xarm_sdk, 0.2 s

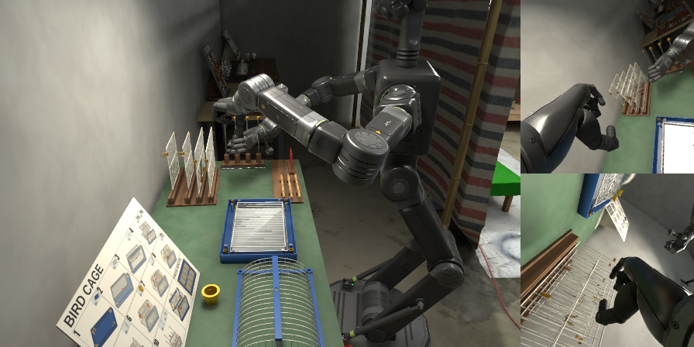R 626 -40 174, 94 29 -16, -30 96 0, 29, tips 16 16 107, 16 77 108, 6 44 74, -10 41 66, -21 39 60. L 488 291 377, 26 -22 -94, -72 61 -34, 28, tips 16 -17 106, 16 -77 108, 6 -44 74, -10 -40 66, -21 -39 60. Base. Camera 131 1292 752, 23 -87 -44, -97 -25 -2
right.set_servo_cartesian([625.6, -39.7, 173.5, 179.5, 80.8, -163.3])
right.set_gripper_position(256)
right.move_thumb(16.2, 16.4, 106.7)
right.move_index(16.2, 77.3, 107.7)
right.move_middle(6.1, 43.5, 74.2)
right.move_ring(-9.8, 40.6, 66.0)
right.move_little(-21.2, 39.3, 59.5)
left.set_servo_cartesian([487.8, 291.3, 377.4, -160.0, 0.3, -130.2])
left.set_gripper_position(248)
left.move_thumb(16.4, -17.1, 106.5)
left.move_index(16.5, -76.7, 107.8)
left.move_middle(6.0, -43.7, 74.3)
left.move_ring(-9.6, -39.9, 65.6)
left.move_little(-21.3, -39.3, 59.6)
base.move(0.0, 0.0, 0.0)

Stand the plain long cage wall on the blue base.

right.set_servo_cartesian([651.3, -31.9, 173.9, 180.0, 80.6, -162.8])
right.set_gripper_position(257)
right.move_thumb(16.1, 16.3, 106.7)
right.move_index(16.3, 77.8, 107.5)
right.move_middle(6.1, 43.5, 74.3)
right.move_little(-21.0, 39.3, 59.6)
left.set_servo_cartesian([487.6, 291.1, 377.5, -160.0, 0.3, -130.2])
left.set_gripper_position(253)
left.move_thumb(16.5, -17.1, 106.4)
left.move_index(16.4, -76.8, 107.8)
left.move_middle(6.1, -43.7, 73.5)
left.move_ring(-9.6, -40.1, 65.4)
left.move_little(-21.0, -39.4, 59.3)
